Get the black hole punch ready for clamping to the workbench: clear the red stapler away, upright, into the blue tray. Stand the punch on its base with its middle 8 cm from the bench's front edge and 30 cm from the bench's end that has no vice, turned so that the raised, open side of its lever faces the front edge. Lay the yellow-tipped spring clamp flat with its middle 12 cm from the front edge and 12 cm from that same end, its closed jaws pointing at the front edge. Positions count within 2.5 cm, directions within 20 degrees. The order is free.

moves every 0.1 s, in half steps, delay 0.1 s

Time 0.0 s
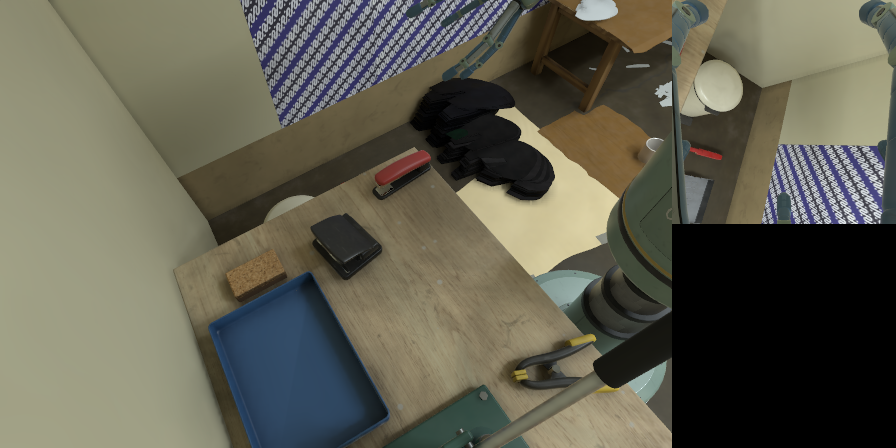C559 R534624420417556503495488599182t500400692i595469692m559581692r441581692l405469692e636543412

hold
R500508497492502499500t500506500i494502500m497495500r503495500l506502500
R498522491479506498500t500512500i489504500m493491500r507491500l511504500
R496536488465510497500t500511500i489503500m493491500r507491500l511503500
R497546482455512494500t500508500i490503500m494491500r506491500l510503500
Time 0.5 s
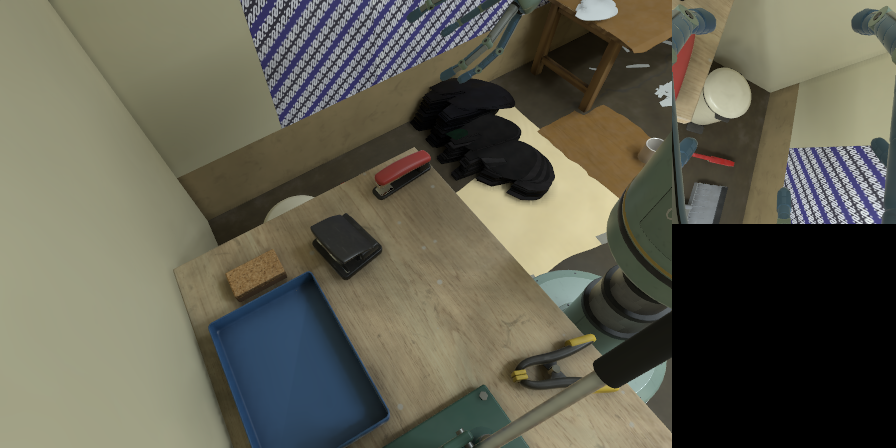C559 R534629419418557498499503600165t500412692i584473692m552572692r448572692l416473692e632544415

R496552478451514492500t500505500i490503500m494491500r506491500l510503500
R497556480449516489500t500505500i490503500m494491500r506491500l510503500
R497556482449516486500t500506500i490503500m494491500r506491500l510503500
R496556478449516486500t500508500i490503500m494491500r506491500l510503500
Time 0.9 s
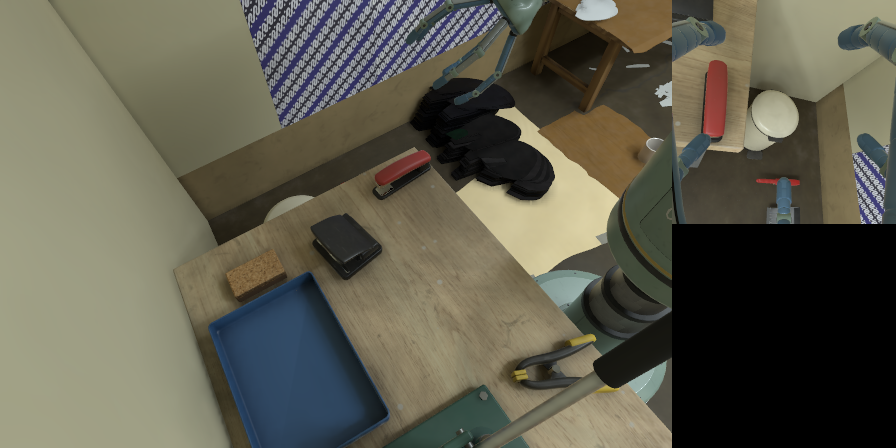C559 R533641414422560484511539591141t500419692i571477692m544560692r456560692l429477692e618547420

R493554478452518483500t500508500i489503500m494491500r506491500l510503500
R494558479453520481500t500509500i489503500m493491500r507491500l511503500
R492558476454520479500t500509500i489504500m493491500r507491500l511503500
R493560478455520477500t500509500i496501500m497496500r503496500l504501500
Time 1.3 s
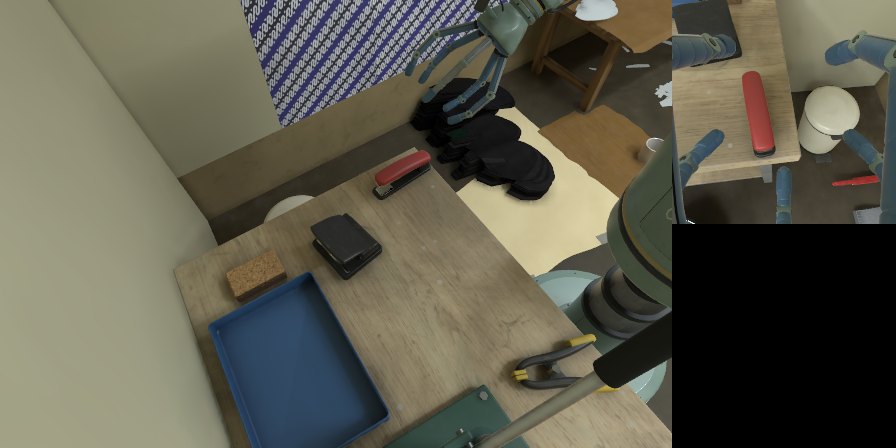C559 R532653408427562472529566569113t500431692i557482692m535548692r465548692l443481692e606555423

R490558477458518477500t500509500i496501500m497496500r503496500l504501500
R487562472459518476500t500510500i497501500l503501500
R484558475465518477500t500502499i492503499m495493499r505493499l508503499
R481552474474514482500t500514498i475508496m485480496r515480496l525508496
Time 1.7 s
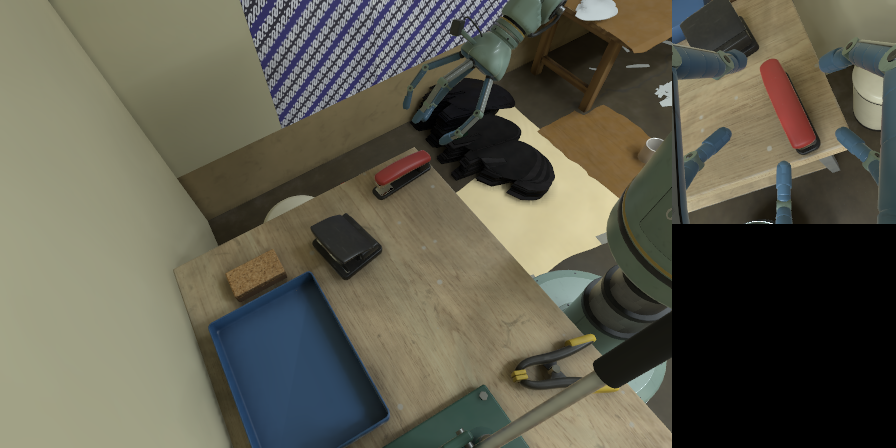C559 R529666402434564461549577541097t500442692i551483691m531543691r469543691l448483691e595566425

R484534482486510488500t500501500i499500500m500500499r500500499l501500500
R492514493t500500501i509497501m506508501r494508501l491497501
hold
hold
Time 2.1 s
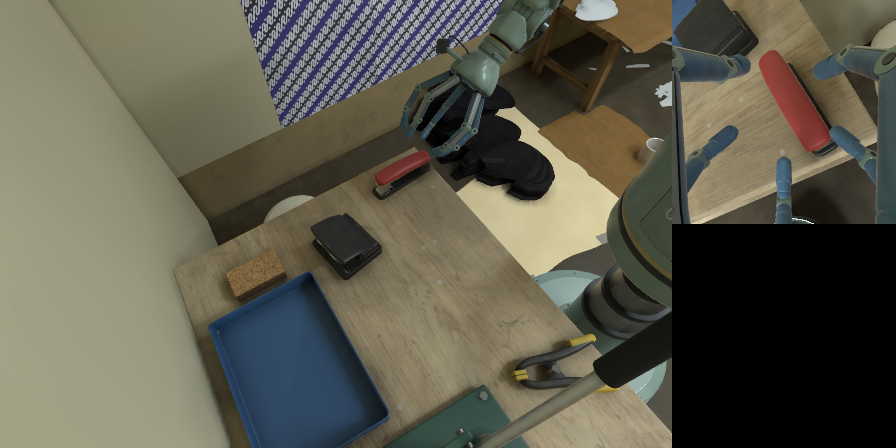C559 R527671399435564459555577534096t500445692i551484691m532543691r468543691l449483691e592570424

R496504498
R481522492500496500500
R462540483500492500500i501500500
R456548475
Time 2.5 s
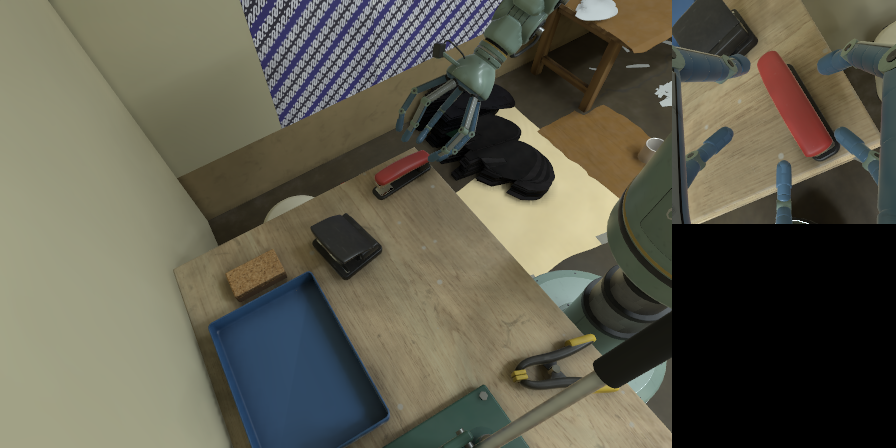C559 R523675397437564457554577536097t500445692i552483691m532544691r468544691l448483691e587575423

R457544473
R465536474
R474526482
R488512491
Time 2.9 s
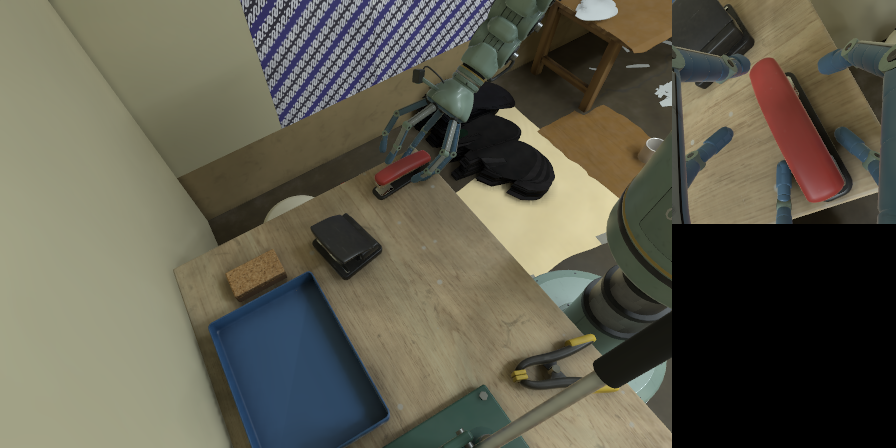C559 R516683393437564457553577536097t500445692i552483691m532544691r468544691l448483691e580583419

R496504498
hold
hold
R502502499t500503500i497501500m498498500r502498500l503501500
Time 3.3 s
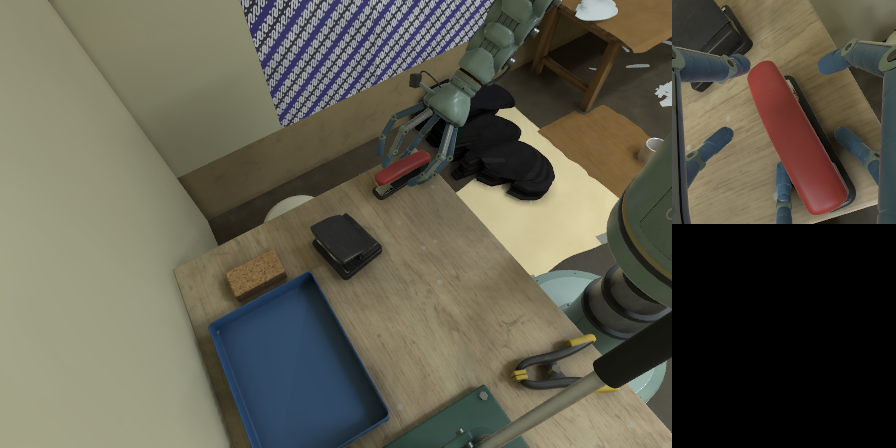C559 R515683392436564457553577536097t500445692i552483691m532544691r468544691l448483691e579583419

R502504499t500508500i492503500m495493500r505493500l508503500
R500504500t500512499i489504500m493490500r507490500l511504500
Rt500512499i489504500m493490500r507490500l511504500
Rt500511500i489504500m493490500r507490500l511504500
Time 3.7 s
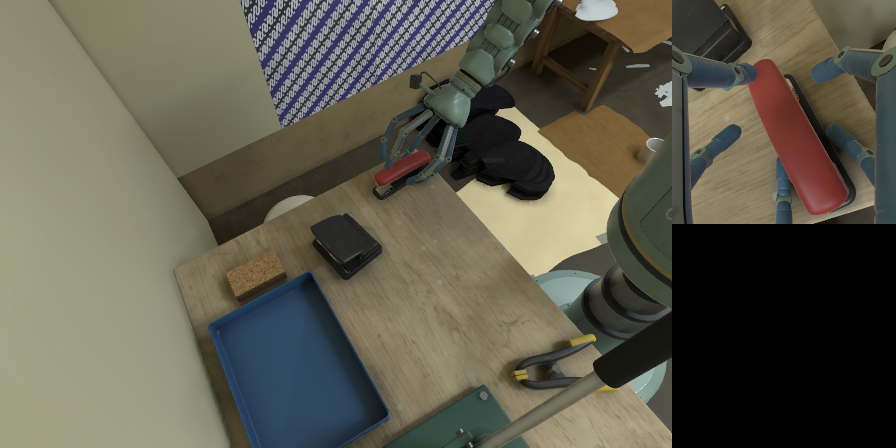C559 R515684392437564457553577536073t500458691i541487691m525535691r475535691l459487691e579584419

Rt500511500i489504500m493490500r507490500l511504500
Rt500511500i489504500m493490500r507490500l511504500
Rt500512500i489504500m493491500r507490500l511504500
Rt500511500i489504500m493490500r507490500l511504500
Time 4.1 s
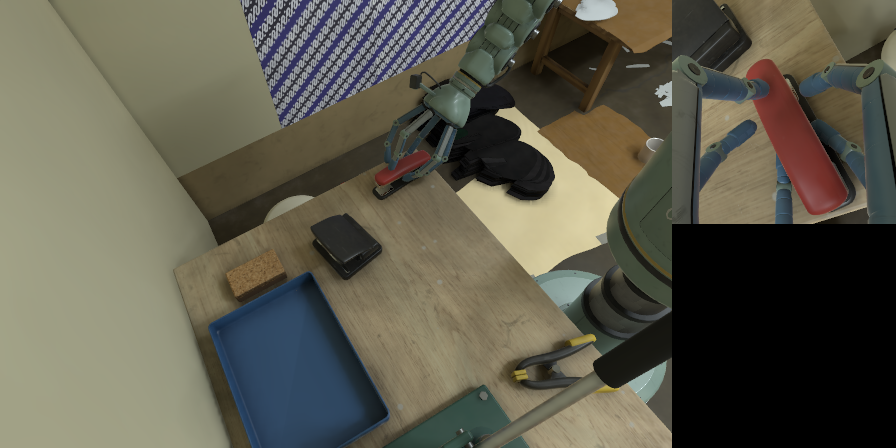C559 R515684392436564457553577536039t500474692i525492691m515521692r485521692l475492691e579584419

Rt500503500i493502500m497495500r503495500l506502500
Rt500506497i492503497m494492496r505492496l508502497
Rt500508496i491503495m494491495r506491495l509503495
Ri490503495m493491495r507491495l510503495
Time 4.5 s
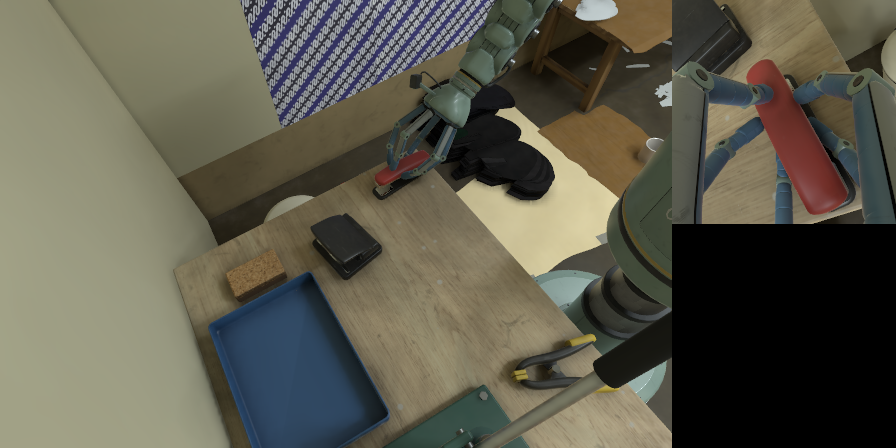C559 R515684392436564457553577536035t500475691i522493691m514519691r486519691l478493691e579584419

Rt500509497i489503496m493490496r507490496l511503496
Rt500510497i488504496m492489495r508489495l512504496
Rt500511496i486504495m491487494r509487494l514504495
R500496500t500512496i484505494m490486494r510486494l515505494
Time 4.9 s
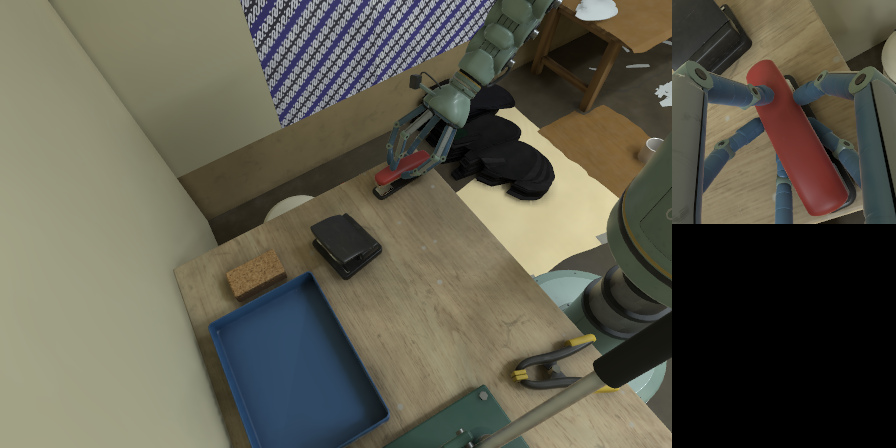C559 R515684392436564457553577536034t500476690i522493690m513519690r487518690l478493690e579584419

R500476500t500513496i483505494m489485493r511485493l517505494
R498452494t500514495i481506493m488483492r512484492l518506493
R490426480500498500500t500514495i480506492m487482491r513482491l520506492
R477412460498496501500t500515495i478507491m486481491r513481491l521507492
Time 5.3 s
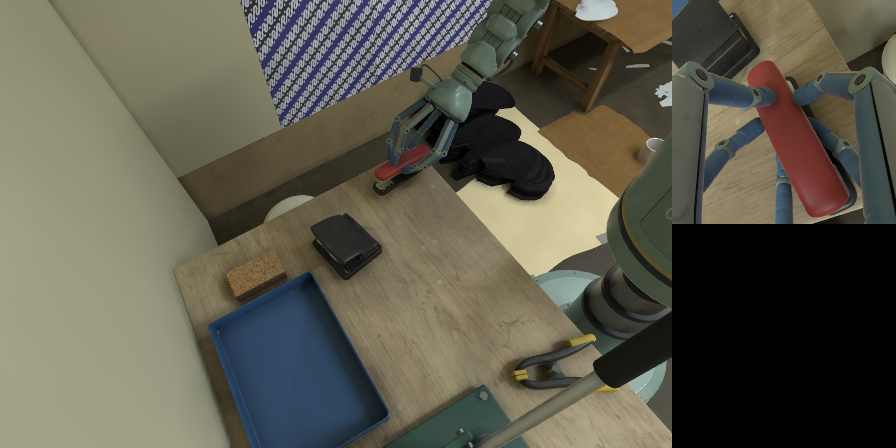C559 R514673389436564457553577536032t500477690i522493690m513518690r487518690l479493690e579575417

R461418432498492501500t500516495i477507491m486480491r514480491l523507491
R450432407498490501500t500517494i475508490m485479490r515479490l524507490
R442448396498490501500t500517494i474508489m484477489r516477489l526508489
R441464389498490501500t500518493i472509488m483476488r517476488l527508488
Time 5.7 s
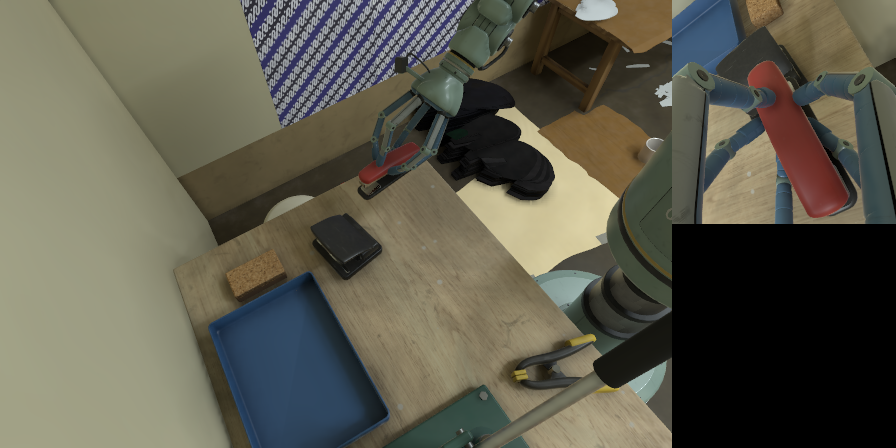C559 R503660370439564453550577539032t500478690i521493690m513518690r487518690l479493690e570561404

R439474386497490502500t500519492i471509487m482475487r518475487l529509487
R438480384497490502500t500520492i469510486m481474486r519474486l530509487
R439486386497490502500t500521492i468510485m480472485r520473485l531510486
R439492386500490503500t500522491i467511484m479471484r521472484l533510485
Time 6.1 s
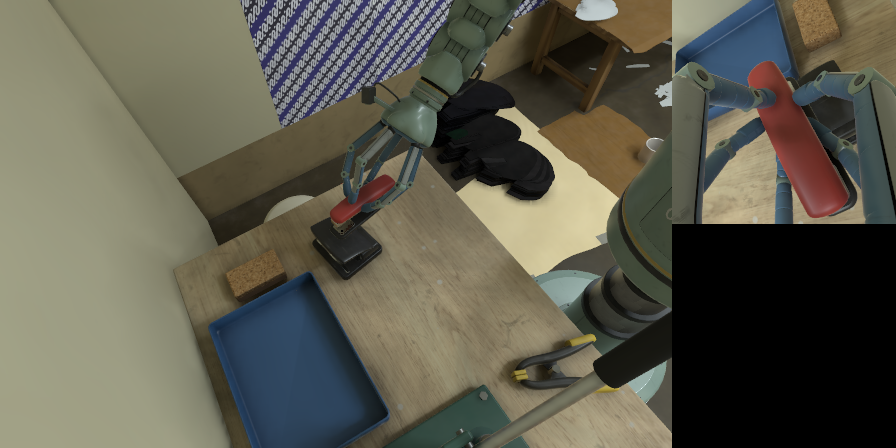C559 R491656348441562448547578541031t500478689i521493690m513518690r487518690l479493690e557559387

R439498386500492503500t500523491i465511483m479470483r521470483l534511484
R439500386498492501500t500524490i464512482m478469482r522469482l535511483
R440504387498492501500t500525489i462512481m477468481r523468481l537512481
R440510387500492503500t500526489i461513480m476467480r524467480l538512481
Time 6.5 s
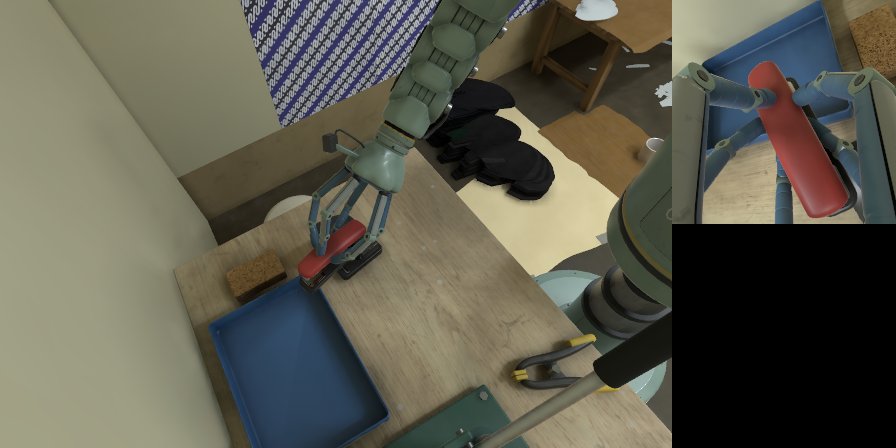C559 R477656323445561443543579543031t500479689i521493690m513518690r487517690l479493690e545562367

R440518387498492504500t500527489i460513479m475466479r525466479l539513480
R438522391498494504500t500527488i459513478m474464478r526465478l541513479
R443536395500494503500t500528488i458514477m474464477r526464477l541513478
R451546405500494503500
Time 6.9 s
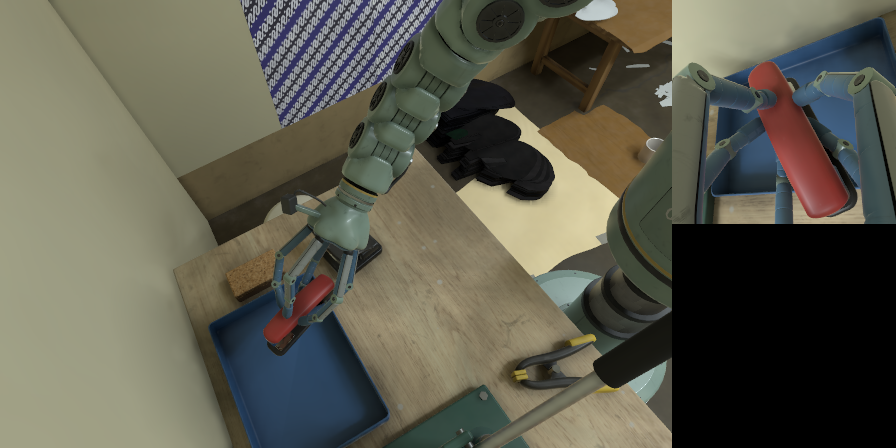C559 R464662299449560439539580546030t500479689i521493690m513518690r487517690l479493690e535572349

R461554429498496504500
R472548456
R484530479e502546499
hold
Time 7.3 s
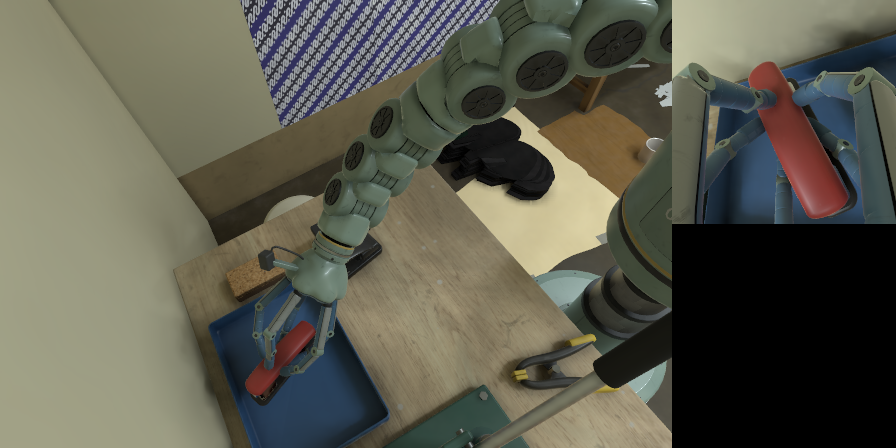C559 R458672287450559437537580546030t500479689i521493690m513518690r487517690l479493690e533586343

hold
hold
R500498503
R500498503
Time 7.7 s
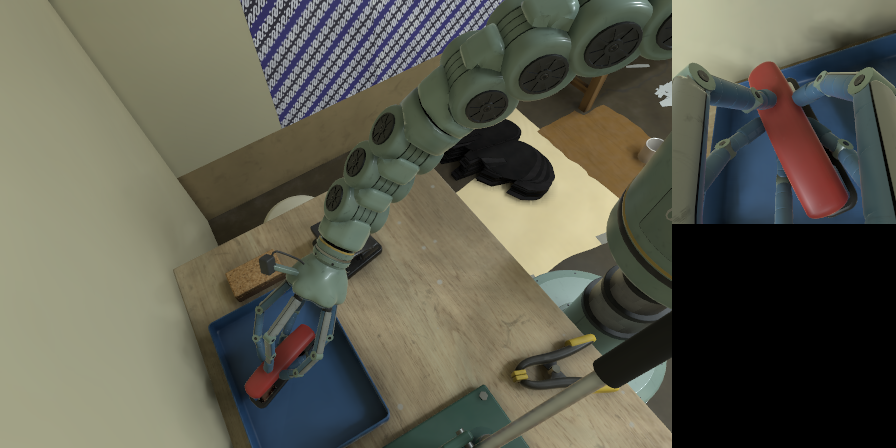C559 R458672288449559438537581546030t500479689i521493690m513518690r487517690l479493690e533587343

R496514495500500497500
R493540490499500496500
R494554492499500496500
R498552497500500497500
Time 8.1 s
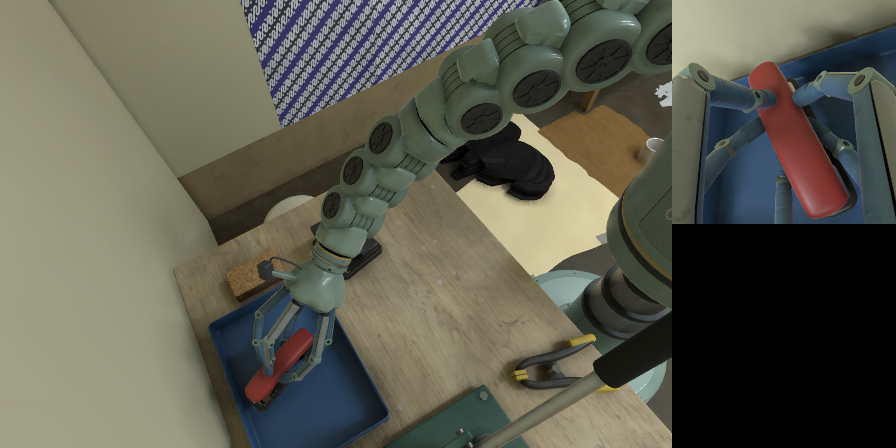C559 R457680286451560437539580546030t500479689i521493690m513518690r487517690l480493690e532594342

R500532500
R500516503
Rt500527488i458515477m473464477r527465477l541514478
Ri458515477r527465477l541515478
